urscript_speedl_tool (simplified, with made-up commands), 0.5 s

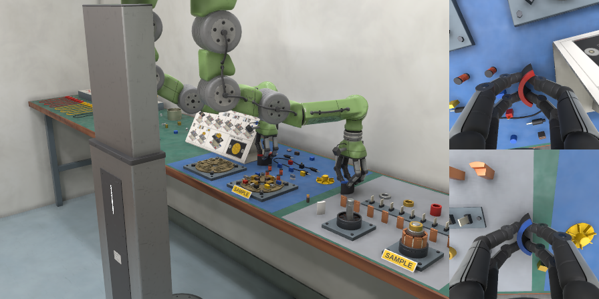R 415 598 1497, 0 100 0, -63 0 78, 5, tips 19 -12 146, 18 9 146, -18 8 146, -18 -13 146. L 156 600 1790, -1 100 1, -41 -1 91, 4, tips 17 10 145, 18 -10 145, -18 -10 146, -18 11 145. Base. Camera 641, 0 30 95, 100 2 0

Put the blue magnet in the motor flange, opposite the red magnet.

right: speedl(in_tool([0.062, -0.011, -0.161, 0.00, 0.00, 0.08]), a=5)
right: rq_move(255)
right: set_thumb([0.000, 0.000, 0.000])
right: set_index([0.000, 0.000, 0.000])
right: set_middle([0.000, 0.000, 0.000])
right: set_ring([0.000, 0.000, 0.000])
left: speedl(in_tool([0.052, -0.066, -0.149, 0.00, -0.02, 0.63]), a=5)
left: rq_move(255)
left: set_thumb([0.000, 0.000, 0.000])
left: set_index([0.000, 0.000, 0.000])
left: set_middle([0.000, 0.000, 0.000])
left: set_ring([0.000, 0.000, 0.000])
set_base([0.000, 0.000, 0.000])
